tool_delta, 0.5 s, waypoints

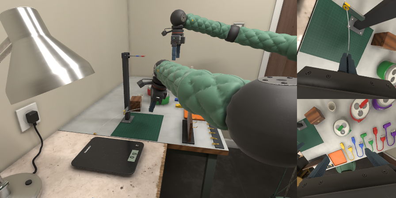R 164 114 1014, 0 100 0, 34 0 94, 110. L 15 327 736, -24 94 23, 0 -24 97, 2. Camera 1171, 0 35 94, 100 0 0

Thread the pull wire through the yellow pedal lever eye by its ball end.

R500500500500500500500 L412540522518468481498
